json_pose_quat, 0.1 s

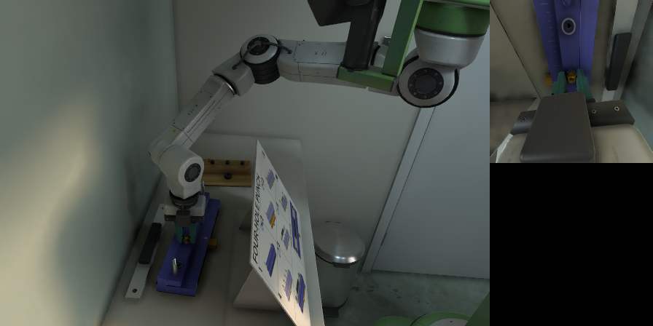R 734 325 71, 0 0 -100, 86 51 0, 22. Base. Camera 303 832 769, 39 -72 -57, -86 -51 5
{"arm": {"position": [0.734, 0.325, 0.071], "rotation": [0.001, -0.495, -0.869, 0.000], "gripper": 0.022}, "base": [0.000, 0.000, 0.000]}

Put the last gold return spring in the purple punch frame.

{"arm": {"position": [0.735, 0.326, 0.086], "gripper": 0.027}}
